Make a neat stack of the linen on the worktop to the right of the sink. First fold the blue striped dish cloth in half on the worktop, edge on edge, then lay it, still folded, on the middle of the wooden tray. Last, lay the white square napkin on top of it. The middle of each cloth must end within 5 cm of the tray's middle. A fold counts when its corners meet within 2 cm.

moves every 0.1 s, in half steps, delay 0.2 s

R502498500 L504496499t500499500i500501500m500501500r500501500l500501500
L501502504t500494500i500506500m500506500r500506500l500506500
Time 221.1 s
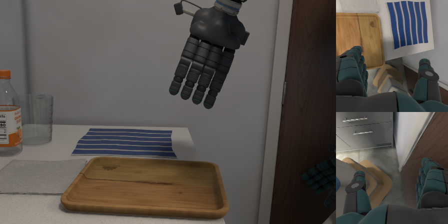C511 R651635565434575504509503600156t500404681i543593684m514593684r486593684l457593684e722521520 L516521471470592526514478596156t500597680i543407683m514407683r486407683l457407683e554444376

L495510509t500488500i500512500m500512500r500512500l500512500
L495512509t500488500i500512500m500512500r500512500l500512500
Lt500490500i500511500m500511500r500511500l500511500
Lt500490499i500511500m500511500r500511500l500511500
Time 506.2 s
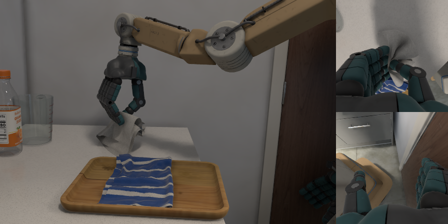C511 R651652565434575504509503600156t500404681i543593684m514593684r486593684l457593684e722537520 L465554513492600497590509542000t500507676i543483682m514483682r486483682l457483682e536499466

L504494499
hold
hold
hold
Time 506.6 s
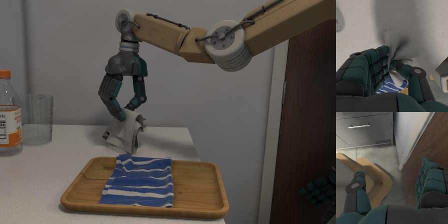C511 R651652565434575504509503600156t500404681i543593684m514593684r486593684l457593684e722537520 L465552513492600497590508542000t500507676i543483682m514483682r486483682l457483682e536499466

hold
L504496499
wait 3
L505486491502502504500
L504472481505506505500
L502458469507508509500
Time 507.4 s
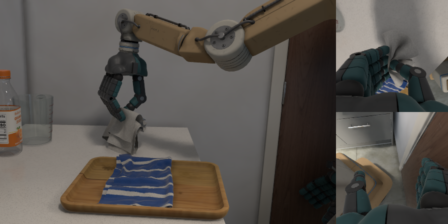C511 R651652565434575504509503600156t500404681i543593684m514593684r486593684l457593684e722537520 L465552512491600497591509541000t500507676i543483682m514483682r486483682l457483682e536500464

L501452464508512513500
L501452458508512513500
L500454452507512511500
L498462438504514512500i500506498m500506498r500506498l500506498
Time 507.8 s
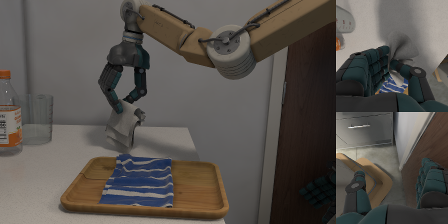C511 R651652565434575504509503600156t500404681i543593684m514593684r486593684l457593684e722537520 L465542505482598504593515535000t500507676i543483682m514483682r486483682l457483682e536503450

L497472426500514512500
L495484416497514510500
L495492412495514507500
L494496410493512507500
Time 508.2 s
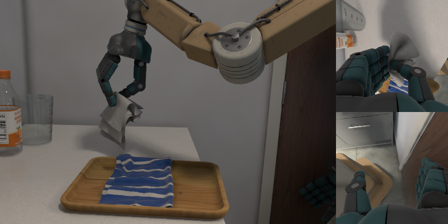C511 R651652565434575504509503600156t500404681i543593684m514593684r486593684l457593684e722537520 L463537489473596507594524525000t500507676i543483682m514483682r486483682l457483682e536501430

L493496410491512507500
L494496410491512507500
L494496410491512507500
L494496408491512507500
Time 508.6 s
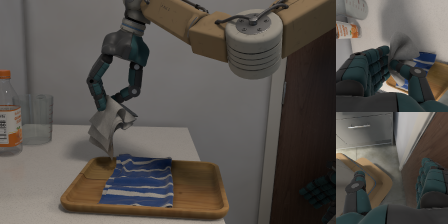C511 R651652565434575504509503600156t500404681i543593684m514593684r486593684l457593684e722537520 L461537469469595504594530514000t500507676i543483682m514483682r486483682l457483682e539495411

L494496410491512507500r500506498
L497502418493510507500m500506498
L503508427495508505500
L507516441496508502500
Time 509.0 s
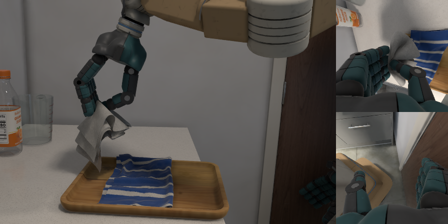C511 R651652565434575504509503600156t500404681i543593684m514593684r486593684l457593684e722537520 L459537449464593501593536503000t500507676i543483682m514483682r486483682l457483682e544484393

L508520455i500506498
L508518471498502500500
L508510483498502500500
L507502491
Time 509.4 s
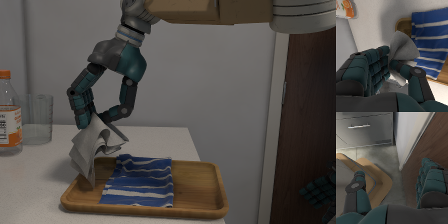C511 R651652565434575504509503600156t500404681i543593684m514593684r486593684l457593684e722537521 L460542439463593501593537498000t500507676i543483682m514483682r486483682l457483682e548478386

L504496498
Ll500506498
hold
Lt500489495
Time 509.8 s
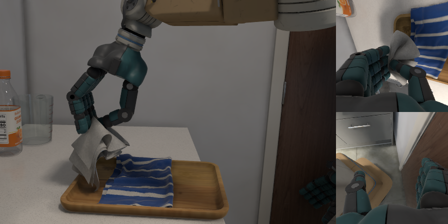C511 R651652565434575504509503600156t500404681i543593684m514593684r486593684l457593684e722537521 L460543438463593501593537498000t500507676i543483682m514483682r486483682l457483682e548478385

hold
hold
hold
hold
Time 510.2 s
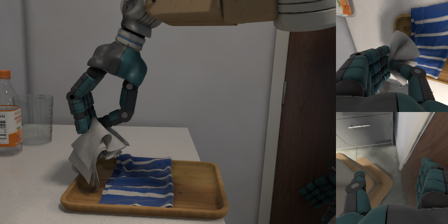C511 R651652565434575504509503600156t500404681i543593684m514593684r486593684l457593684e722537521 L460543438463593501593537498000t500507676i543483682m514483682r486483682l457483682e548478385

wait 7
L508504499
L516514500500502498500
L522524501499500496500
L528532500499500496500
L532534500501500494500
L534530500501500492500
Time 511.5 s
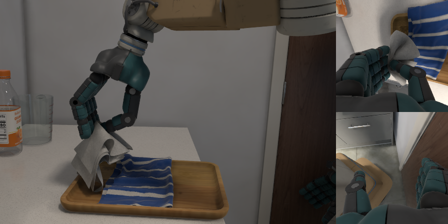C511 R651652565434575504509503600156t500404681i543593684m514593684r486593684l457593684e722537521 L463548438465594501594535498000t500507676i543483682m514483682r486483682l457483682e550481385

L538524501499500492500
L540522501499500490500
L542518501500500488500
L544516500500500488500
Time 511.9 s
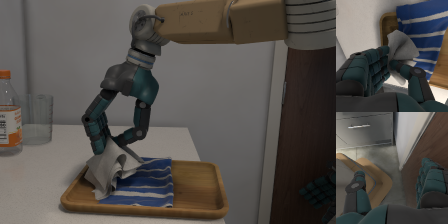C511 R651652565434575504509503600156t500404681i543593684m514593684r486593684l457593684e722537521 L471555438470595500595530497000t500507676i543483682m514483682r486483682l457483682e553484384

L546512498500500488500
L546510498500500488500
L546510500500500488500
L546508500498500488500
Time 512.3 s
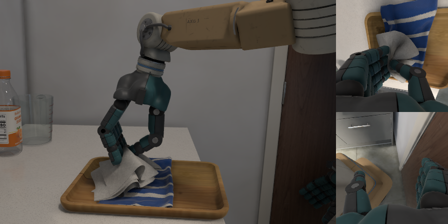C511 R651652565434575504509503600156t500404681i543593684m514593684r486593684l457593684e722537521 L480559437479598501598521498000t500507676i543483682m514483682r486483682l457483682e555484382

L548506500498500488500
L548506500500500488500
L548504500501500490500
L546502500501500490500
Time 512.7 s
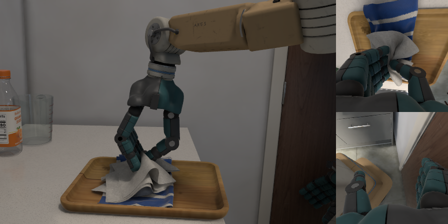C511 R651652565434575504509503600156t500404681i543593684m514593684r486593684l457593684e722537521 L490562437487599500599513498000t500507676i543483682m514483682r486483682l457483682e557484380

L536500499499500492500
L524500501499500494500
L514498500
hold
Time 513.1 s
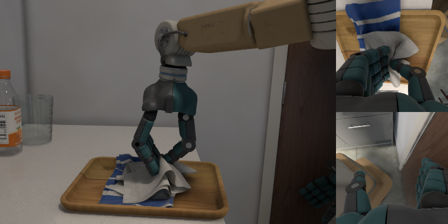C511 R651652565434575504509503600156t500404681i543593684m514593684r486593684l457593684e722537521 L499563437493600500600507498000t500507676i543483682m514483682r486483682l457483682e558483378

hold
hold
hold
L500500502
L498506502
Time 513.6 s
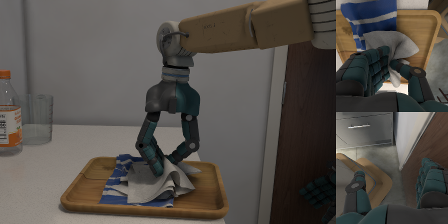C511 R651652565434575504509503600156t500404681i543593684m514593684r486593684l457593684e722537521 L499563437495600500600505498000t500507676i543483682m514483682r486483682l457483682e558483378

L496512501
L496516501
L494516501
L492514501
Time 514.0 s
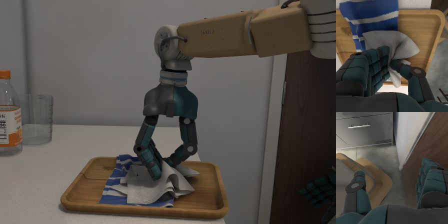C511 R651652565434575504509503600156t500404681i543593684m514593684r486593684l457593684e722537521 L498566437495600500600505498000t500507676i543483682m514483682r486483682l457483682e559487380

L492510503
L496504502
L500500500
hold
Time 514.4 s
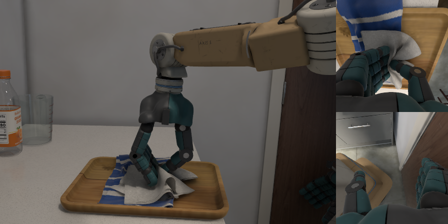C511 R651652565434575504509503600156t500404681i543593684m514593684r486593684l457593684e722537521 L496569438495600500600505498000t500507676i543483682m514483682r486483682l457483682e559492382

hold
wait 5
L502500500
L502506500
L504508501
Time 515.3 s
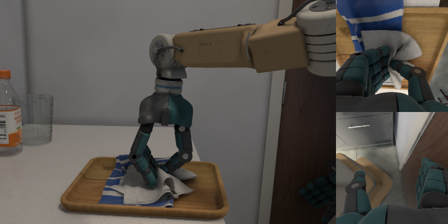C511 R651652565434575504509503600156t500404681i543593684m514593684r486593684l457593684e722537521 L496570438495600500600505498000t500507676i543483682m514483682r486483682l457483682e559492382

L504506499
L502506500
L502494500
L504492499
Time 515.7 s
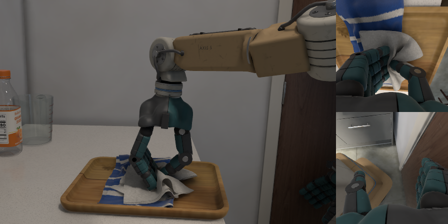C511 R651652565434575504509503600156t500404681i543593684m514593684r486593684l457593684e722537521 L496571438494600500600506497000t500507676i543483682m514483682r486483682l457483682e560494383

hold
hold
hold
hold
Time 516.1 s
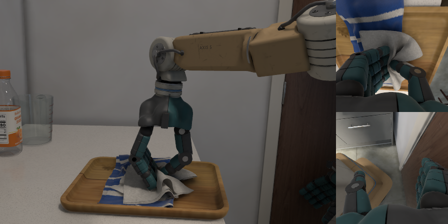C511 R651652565434575504509503600156t500404681i543593684m514593684r486593684l457593684e722537521 L496571438495600500600505498000t500507676i543483682m514483682r486483682l457483682e560493383

hold
L500498500t500491496
L496500499500500502500t500493498i500505499m500505499r500505499l500504499
L492500499t500494498i500504499m500504499r500504499
L492498499t500499500i500503500m500503500r500503500l500503500
L494498499500500498500t500509502i500499500m500499500r500499500l500499500
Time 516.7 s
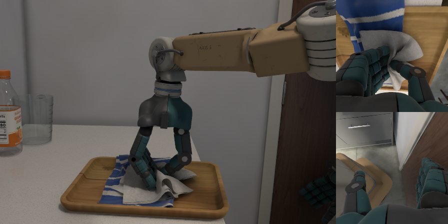C511 R651652565434575504509503600156t500404681i543593684m514593684r486593684l457593684e722537521 L495571438494600500600506498000t500508676i543484682m514484683r486484683l457484682e559494383

L496500501t500515504i500496501m500497501r500497501l500496501
L496500501t500514504i500497501l500497501
L496500501500500498500t500517503i500494501m500494501r500494501l500494501
L498500500i500497500m500497500r500496500l500497500
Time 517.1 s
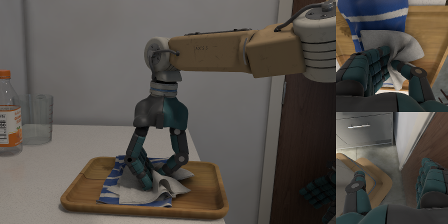C511 R651652565434575504509503600156t500404681i543593684m514593684r486593684l457593684e722537521 L493571438495600500600505497007t500515678i543482683m514482683r486482683l457482683e558495385

L498502500t500518502i500494500m500494500r500492500l500494500
L498502498t500514502i500498500m500498500r500495500l500498500
L498502498500500498500t500518501i500494500m500494500r500490500l500494500
L500504498i500496500m500496500r500492500l500496500
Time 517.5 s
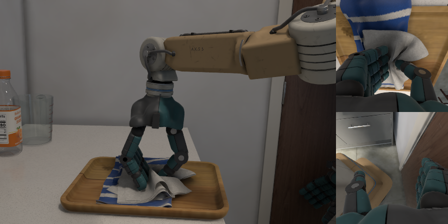C511 R651652565434575504509503600156t500404681i543593684m514593684r486593684l457593684e722537521 L491571438496600500600504497023t500526680i543477683m514477683r486477683l457477683e557495386

L500504500t500517500i500494500m500494500r500492500l500494500
L500502500i500496500m500496500l500496500
L500502498500500500500t500515501i500495500m500495500r500492500l500495500
L500502498t500513501i500494500m500494500r500493500l500494500
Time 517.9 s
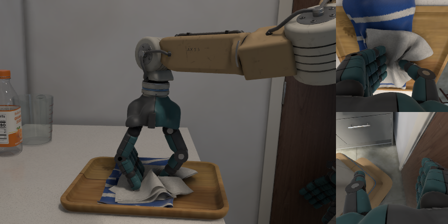C511 R651652565434575504509503600156t500404681i543593684m514593684r486593684l457593684e722537520 L490571438497600500600503497040t500537680i543471684m514471684r486471684l457471684e556496388

L498502500t500512501i500495500m500495500r500493500l500495500
L498502500t500511500i500494500m500494500r500491500l500494500
L500502500r500491500
L500504500t500509500i500494500m500494500r500489499l500494500
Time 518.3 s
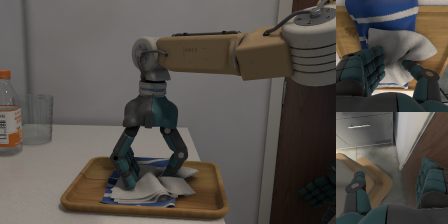C511 R651652565434575504509503600156t500404681i543593684m514593684r486593684l457593684e722537520 L489571438498600500600502497056t500547680i543464684m514464684r486464684l457464684e555496389

L498502500r500490499
L498502500500500500500t500508500
Lt500497500i500504500m500504500r500502500l500504500
L504502499t500486499i500508499m500508499r500507499l500508499
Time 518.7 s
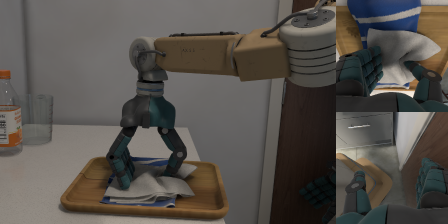C511 R651652565434575504509503600156t500404681i543593684m514593684r486593684l457593684e722537520 L488571438498600500600502497069t500552680i543458683m514458683r486458683l457458683e555497390

Lt500476497i500511499m500511499r500511499l500511499
Lt500473495i500511498m500511498r500511498l500511498
Lt500482497i500508499m500508499r500508499l500508499
Lt500491500i500507500m500507500r500506500l500507500
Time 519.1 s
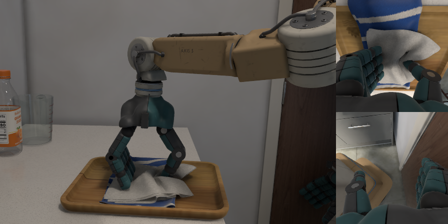C511 R651652565434575504509503600156t500404681i543593684m514593684r486593684l457593684e722537520 L487571438498600500600502497050t500541679i543465683m514465683r486465683l457465683e555497390

Lt500500502r500504501
Lt500503502i500503501m500503501l500503501
Li500503501m500503501r500503501l500503501
Lt500503502
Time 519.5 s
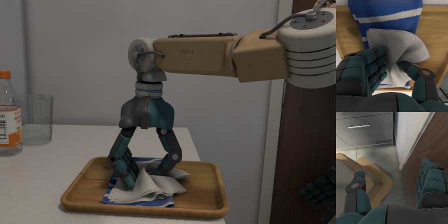C511 R651652565434575504509503600156t500404681i543593684m514593684r486593684l457593684e722537520 L487572438498600500600502497031t500530678i543473682m514473682r486473682l457473682e555497390

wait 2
Lt500503501r500500501
L502502498t500508502i500493501m500493501r500493501l500493501
L500502498t500504501i500494500m500494500r500494500l500494500
L498502498t500510501i500487500m500487500r500487500l500487500
